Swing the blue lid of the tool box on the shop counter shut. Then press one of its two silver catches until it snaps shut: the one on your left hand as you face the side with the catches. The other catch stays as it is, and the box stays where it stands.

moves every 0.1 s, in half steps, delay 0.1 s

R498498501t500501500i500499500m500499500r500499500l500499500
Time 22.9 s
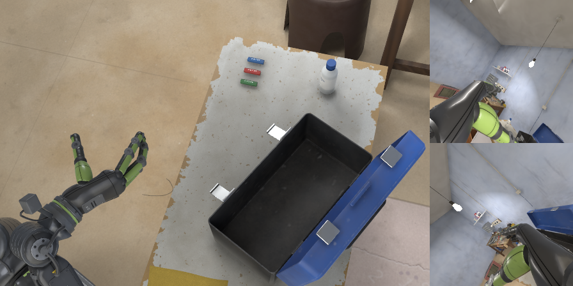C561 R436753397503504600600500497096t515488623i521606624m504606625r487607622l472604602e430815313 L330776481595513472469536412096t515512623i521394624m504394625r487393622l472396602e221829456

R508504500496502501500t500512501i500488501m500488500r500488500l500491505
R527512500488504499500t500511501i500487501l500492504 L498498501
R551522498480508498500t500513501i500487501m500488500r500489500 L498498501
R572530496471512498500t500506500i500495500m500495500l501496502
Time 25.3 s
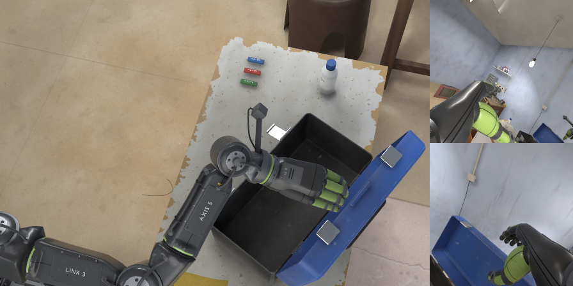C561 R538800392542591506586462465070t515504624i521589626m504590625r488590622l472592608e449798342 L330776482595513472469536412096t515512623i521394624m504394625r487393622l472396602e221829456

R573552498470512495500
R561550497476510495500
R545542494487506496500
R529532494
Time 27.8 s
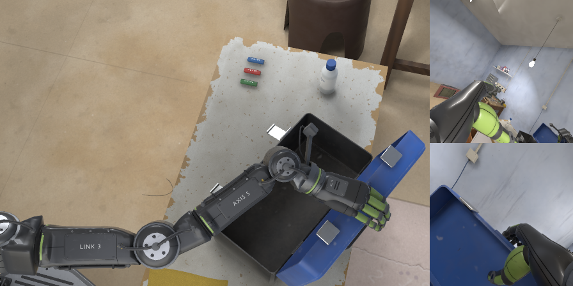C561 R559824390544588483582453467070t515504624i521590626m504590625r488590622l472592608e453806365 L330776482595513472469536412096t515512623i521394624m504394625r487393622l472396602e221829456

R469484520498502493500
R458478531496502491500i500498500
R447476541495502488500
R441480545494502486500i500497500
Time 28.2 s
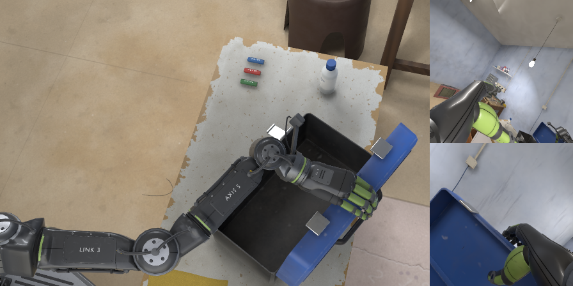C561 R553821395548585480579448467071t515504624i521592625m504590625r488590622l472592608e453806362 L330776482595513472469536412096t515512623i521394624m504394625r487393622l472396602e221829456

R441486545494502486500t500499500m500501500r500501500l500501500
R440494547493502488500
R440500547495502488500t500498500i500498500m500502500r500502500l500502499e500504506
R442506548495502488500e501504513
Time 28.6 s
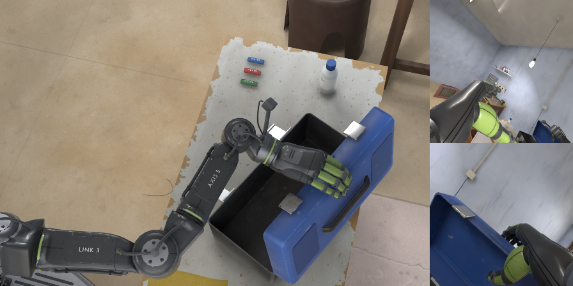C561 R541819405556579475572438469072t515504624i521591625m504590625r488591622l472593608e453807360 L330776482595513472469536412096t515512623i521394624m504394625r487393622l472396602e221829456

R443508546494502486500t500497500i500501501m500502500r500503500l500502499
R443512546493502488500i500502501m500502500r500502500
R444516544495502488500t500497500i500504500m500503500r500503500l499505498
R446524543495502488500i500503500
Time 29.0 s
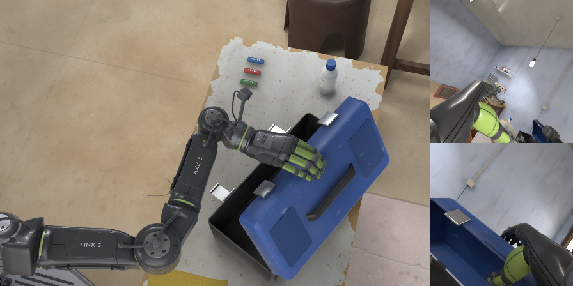C561 R529822415563572471566430471076t515501624i521592626m504593625r487593622l473592608e453809364 L330776482595513472469536412096t515512623i521394624m504394625r487393622l472396602e221829456

R448532541495502488500t500496500i500505500m500504500r500504500l499506498
R453538539496502491500i500503500l500505498
R456544535496502493500t500496500i500503500m500504500r500503500l500505498
R462550531497502495500m500502500r500502500
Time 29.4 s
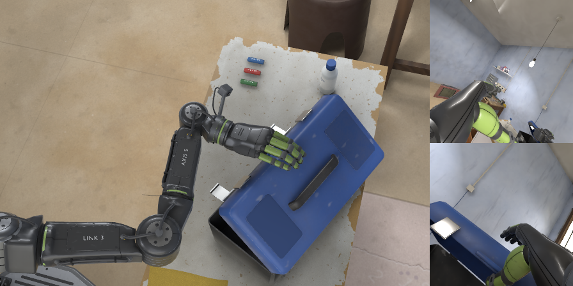C561 R519829424569565468559424472086t515495624i521596626m504597625r487597622l472597606e452814370 L330776482595513472469536412096t515512623i521394624m504394625r487393622l472396602e221829456

R465554527497502495500
R470556525499502498500
R474556519t500503501
R482544513
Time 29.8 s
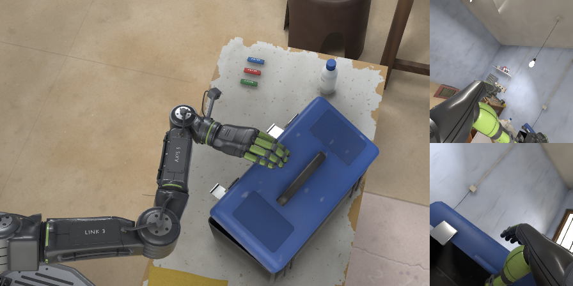C561 R513842430570563466557422473091t515492624i521598626m504598625r487599622l472598605e450821377 L330776482595513472469536412096t515512623i521394624m504394625r487393622l472396602e221829456

R488530507t500505501
R493512502
Rt500505501
Rt500505501
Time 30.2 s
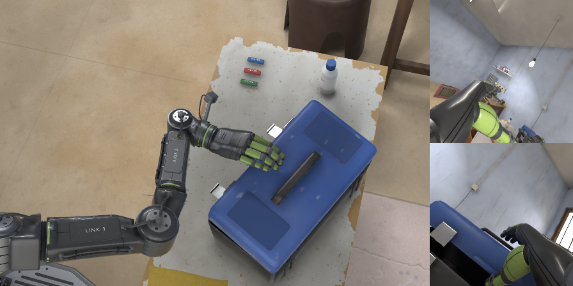C561 R511848432570563466557422473089t515494624i521598626m504598625r487599622l472598605e449825380 L330776482595513472469536412096t515512623i521394624m504394625r487393622l472396602e221829456

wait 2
R494498500
R491502504t500505501
R488504505t500504500
R488504505
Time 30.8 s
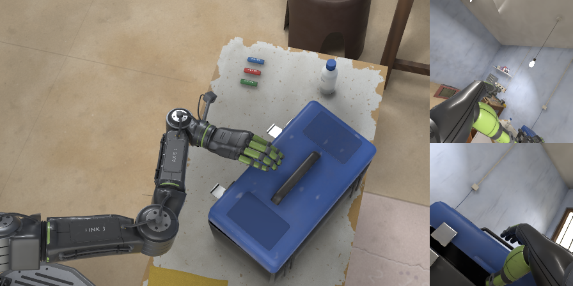C561 R510849432570563466557422473088t515495625i521598626m504598625r487599622l472598605e449825380 L330776482595513472469536412096t515512623i521394624m504394625r487393622l472396602e221829456

R491502504t499504500
R494502500
R496502499
R498502499
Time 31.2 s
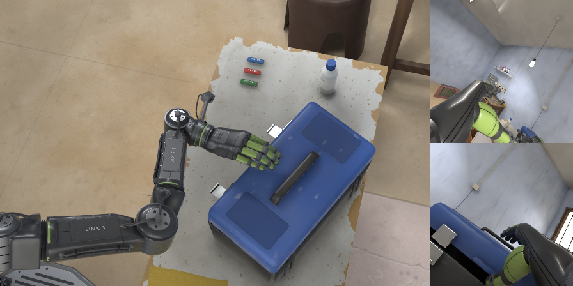C561 R508850433570563466557422473087t515496624i521598626m504598625r487599622l472598605e448826381 L330776482595513472469536412096t515512623i521394624m504394625r487393622l472396602e221829456

R499500498t499503501
R497500497e501496504
R497500497e501496504
R499500498e499502504
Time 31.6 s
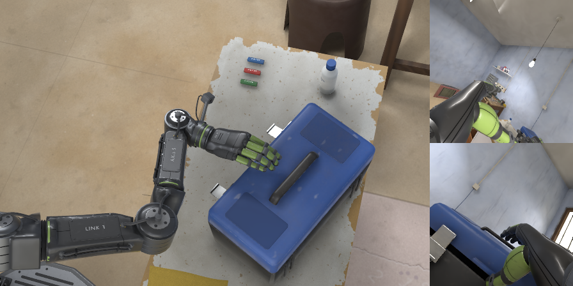C561 R508852433570563466557422473088t515495624i521598626m504598625r487599622l472598605e448826381 L330776482595513472469536412096t515512623i521394624m504394625r487393622l472396602e221829456

R499502498e499502504
R499504498
R499504498
R497504497t499506501
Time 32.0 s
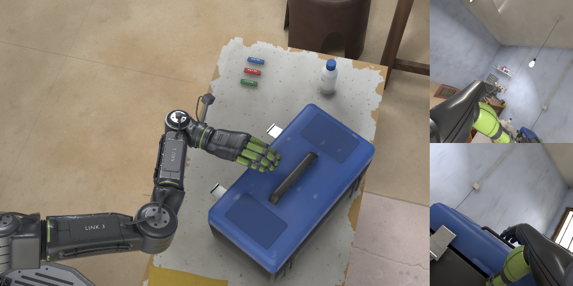C561 R508853433570563466557422473089t515494624i521598626m504598625r487599622l472598605e448826382 L330776482595513472469536412096t515512623i521394624m504394625r487393622l472396602e221829456

R496506499
R493508502t498506501
R486506513501498498500
R478502525499494498500t499502500r500496500l500498501
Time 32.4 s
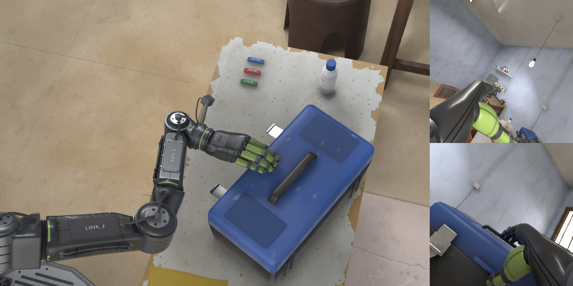C561 R508855434570563466557422473086t515497625i521598626m504598625r487599622l472598605e447827382 L330776482595513472469536412096t515512623i521394624m504394625r487393622l472396602e221829456

R474500547495484494500t501505501i500497501m500498500r500498500
R477502564493474490500t501513501i499492501m500495500r500495500l500496502
R485506573491468489500t501501499i500497499
R496510572491468489500i500494499m500495500r500496500l500496502
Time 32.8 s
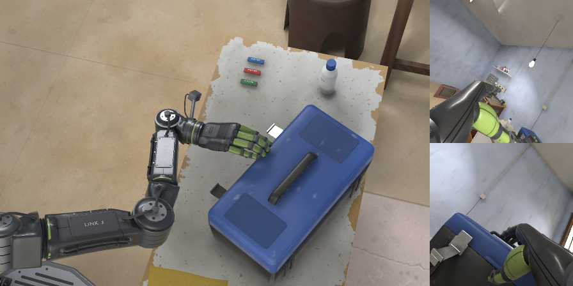C561 R504856447579557476555418486071t515507626i521592626m504594625r487594622l472595607e445830388 L330776482595513472469536412096t515512623i521394624m504394625r487393622l472396602e221829456

R505516568493468490500t500496499i500500499m500495500r500495500l500496501
R513522564493466488500t500502500i500496500m500495500l500496502
R518528559491466487500t500505500i500495500m500495500r500495500l500496501e489508522
R522536554491468489500i500496500m500495500r500495500l500495501
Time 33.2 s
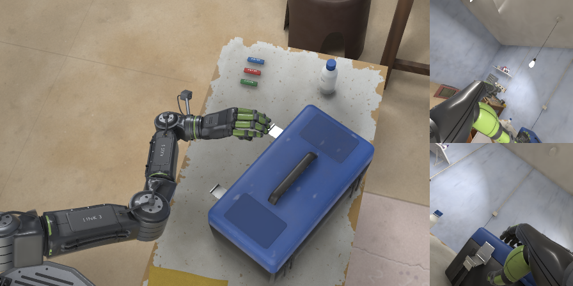C561 R506860461586550490550414502071t515504625i521590626m504589625r487590622l472591609e443833391 L330776482595513472469536412096t515512623i521394624m504394625r487393622l472396602e221829456

R528540546495472490500t500503500i500496500m500495500r500495500
R531546538496476493500t500504500i500496500
R526538524t500507500
R519526512t501517498i500491499m500496499
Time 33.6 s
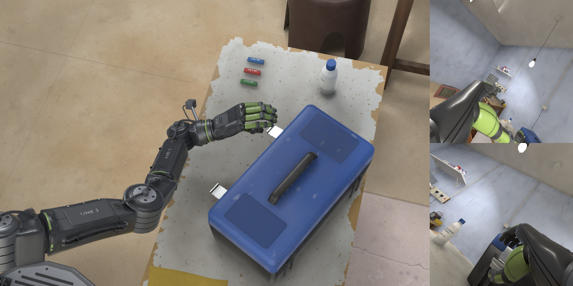C561 R512869471590544505543411515060t515508625i521584626m504584625r488584622l472586609e439836397 L330776482595513472469536412096t515512623i521394624m504394625r487393622l472396602e221829456

R510512503500498500500t500502500i500498500m500498500
Rt500496500i500501500m500501500
Rm500502500
hold
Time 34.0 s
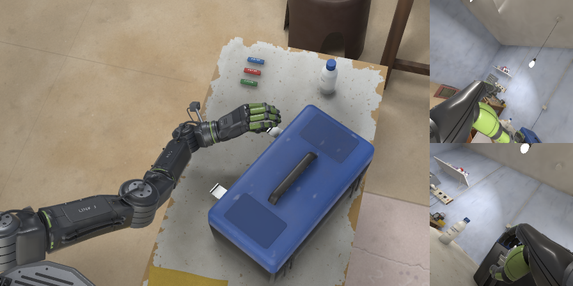C561 R514872472590544506543411516054t515513624i521582625m504583625r488584622l472586609e436838401 L330776482595513472469536412096t515512623i521394624m504394625r487393622l472396602e221829456

R499496498i500501500
hold
hold
R501496498
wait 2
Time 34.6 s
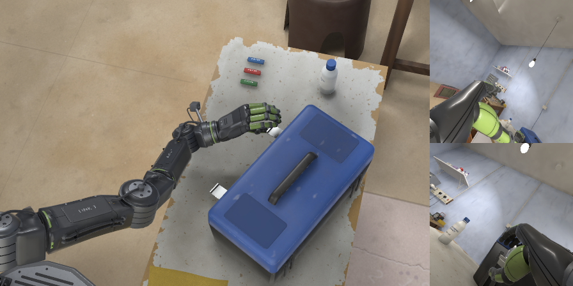C561 R515872472590544505543411516058t515510624i521583625m504583625r488584622l472586609e436838401 L330776482595513472469536412096t515512623i521394624m504394625r487393622l472396602e221829456

hold
R497502495
R498506491
R506502485
R516490482
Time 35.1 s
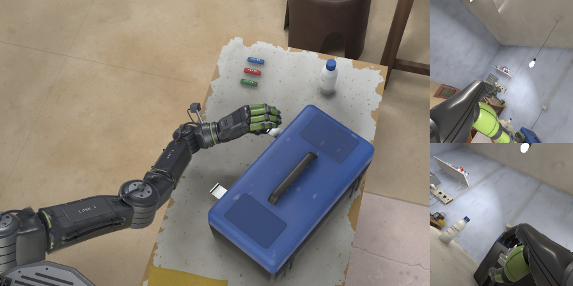C561 R515873472590544506543411516058t515510624i521583625m504583625r488584622l472586609e436838401 L330776482595513472469536412096t515512623i521394624m504394625r487393622l472396602e221829456

R510476486
R499466496
R494460500
R495458503t500499500i500502500m500501500r500501500l500501500
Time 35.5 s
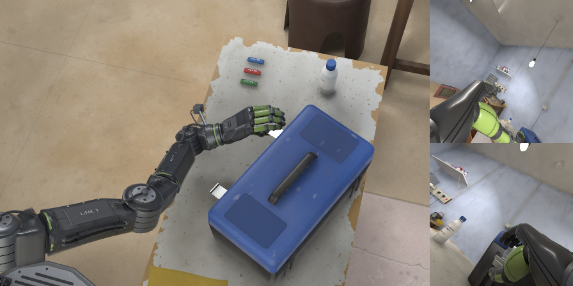C561 R517869469590544506543411516058t515510624i521583625m504583625r488584622l472586609e439836397 L330776482595513472469536412096t515512623i521394624m504394625r487393622l472396602e221829456

R498460499
R504462495t500497500i500503500m500503500r500503500l500503500
R509464490r500502500
R512464487504504501500t499497500i500502500m500503500r500502500l500502500
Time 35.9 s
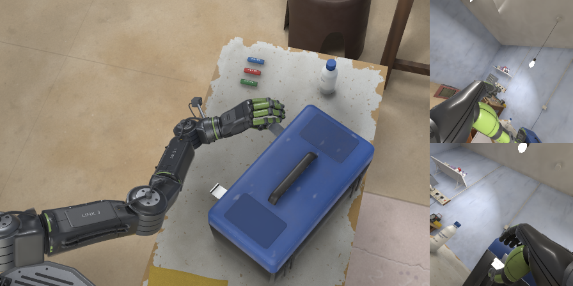C561 R517862470590544506543411516061t515508624i521585625m504585625r487585622l472587609e442833394 L330776482595513472469536412096t515512623i521394624m504394625r487393622l472396602e221829456

R513470485510512507500e505482504
R515476484519518514500i500501500r500501500
R513482483522522517500
R511484482522524517500
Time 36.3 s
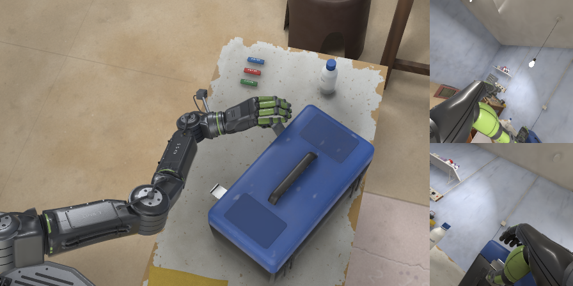C561 R520856467587549502548413506067t515505624i521587625m504587625r487587622l472589609e443829394 L330776482595513472469536412096t515512623i521394624m504394625r487393622l472396602e221829456

R511486482522524517500t500501500
R511486482522524517500
R512488481522522519500
R510490480520522516500t500502500
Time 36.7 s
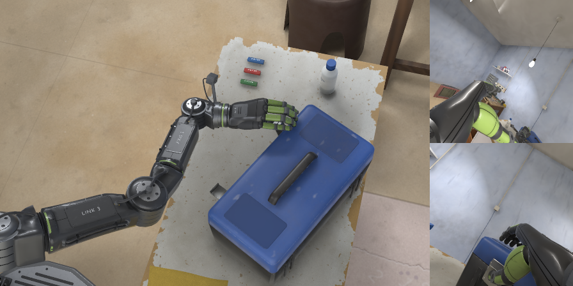C561 R523854463580560496558421482067t515505624i521587625m504587625r487588622l472589609e442828399 L330776482595513472469536412096t515512623i521394624m504394625r487393622l472396602e221829456

R509494484517518513500
R503496488512512510500
hold
hold
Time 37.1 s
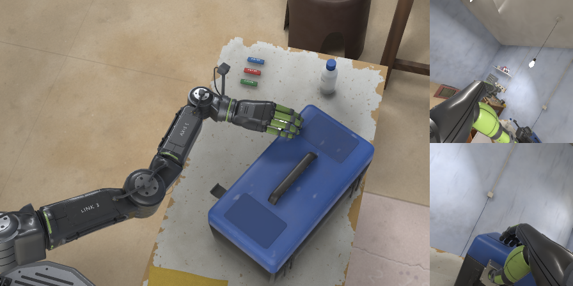C561 R525854460573569494563431464065t515507624i521587625m504587625r487588622l472589609e441826402 L330776482595513472469536412096t515512623i521394624m504394625r487393622l472396602e221829456

hold
Rt500505500i500495500m500495500r500495500l500496500
Rl500496500
Rt500505500i500495500m500495500l500497500
Rt500504500i500495500m500495500r500495500l500502499
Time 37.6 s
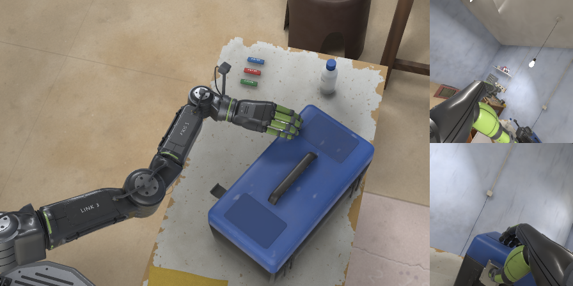C561 R525854460573568494563431464059t515510624i521583625m504584625r487584622l473584611e441826402 L330776482595513472469536412096t515512623i521394624m504394625r487393622l472396602e221829456

Rt500504500i500495500m500495500r500495500l500503498
Rt500499500i500495500m500495500r500495500l499507498
Ri500495500m500501500r500500499l499508498
Ri500495500m500501500r500501500
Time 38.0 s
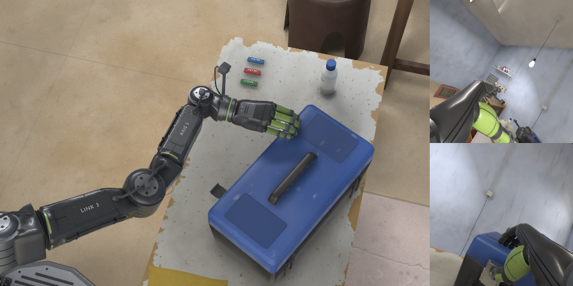C561 R525853460573568494562430464052t515511624i521578625m504580625r487581622l474583611e441826402 L330776482595513472469536412096t515512623i521394624m504394625r487393622l472396602e221829456

Ri500495500
Ri500495500
Rt500508500m500498500r500499500
Ri500497499
Rt500509499i500496499m500497500
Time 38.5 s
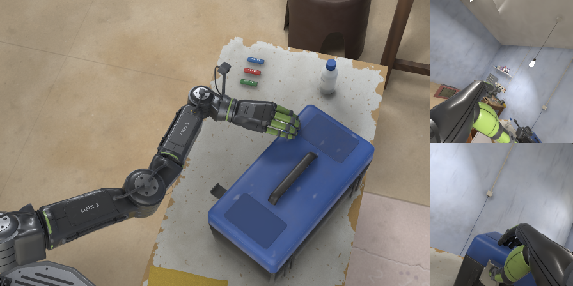C561 R525853460573568494562431464051t515511624i521573626m504581625r487582622l472590609e441826402 L330776482595513472469536412096t515512623i521394624m504394625r487393622l472396602e221829456

Rt501509499i500494499m500497500r500499500
Rt501510499m500496499
Rt501511499i500493499m500495499
Rt501512499r500498500
Rt501514498i499492498m500494499
hold
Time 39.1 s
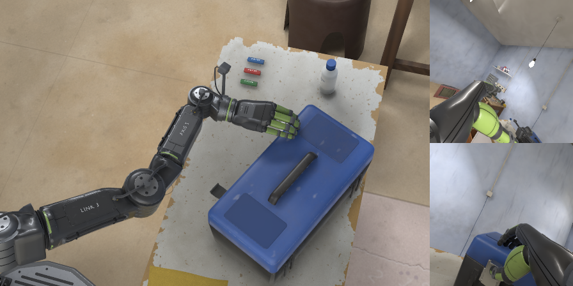C561 R525853460573568494562430465047t515513624i521572625m504580625r487581622l472590609e441827402 L330776482595513472469536412096t515512623i521394624m504394625r487393622l472396602e221829456

Rt501516498i499491498r500498500
hold
Rt502518497i500490498m500493499r500497500
hold
Rt502520497i500489498
hold
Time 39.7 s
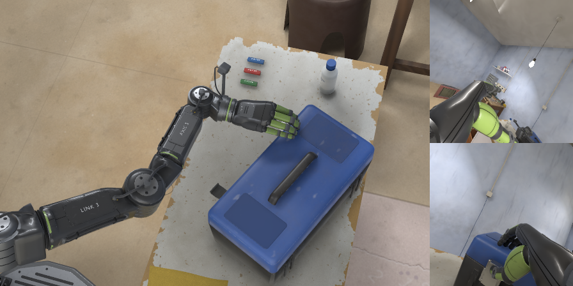C561 R525853460573568494562430465044t515516624i521571625m504579625r487580622l472590609e441827402 L330776482595513472469536412096t515512623i521394624m504394625r487393622l472396602e221829456

Rt502522496i499487497m500491498r500496499l500499500
hold
Rt501514498i499492498m500494499r500498500
R498498499t500502500i500499500m500499500r500500501
Rt500498500i500502500m500502500r500502500l500501500
